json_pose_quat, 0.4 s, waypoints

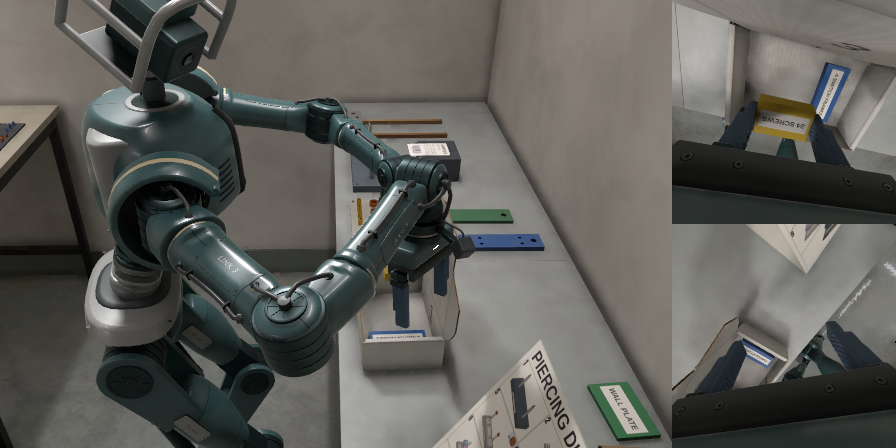R 418 -323 245, 4 -13 -99, -77 -63 5, 96. L 441 -82 136, 0 0 -100, -13 -99 0, 59. Base. Camera 150 -1048 889, 15 82 -55, 98 -18 0
{"right": {"position": [0.418, -0.323, 0.245], "rotation": [0.048, 0.902, -0.426, 0.046], "gripper": 0.096}, "left": {"position": [0.441, -0.082, 0.136], "rotation": [0.002, -0.998, 0.064, -0.002], "gripper": 0.059}, "base": [0.000, 0.000, 0.000]}

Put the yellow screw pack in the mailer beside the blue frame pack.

{"right": {"position": [0.420, -0.332, 0.253], "rotation": [0.051, 0.882, -0.465, 0.052], "gripper": 0.100}, "left": {"position": [0.445, -0.096, 0.085], "rotation": [-0.001, -0.998, 0.064, -0.005], "gripper": 0.057}}
